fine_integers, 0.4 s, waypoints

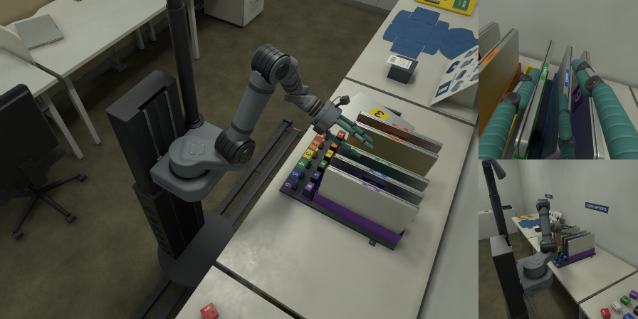R 550 344 296, 93 1 -37, 32 -51 80, 60. Base. Camera 591 -513 1192, -33 51 -79, 84 54 0
55022,34419,29607,19288,11039,13237,5969,0,0,0

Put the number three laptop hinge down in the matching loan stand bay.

55071,34500,29539,19280,11047,13162,5973,-11,11465,12
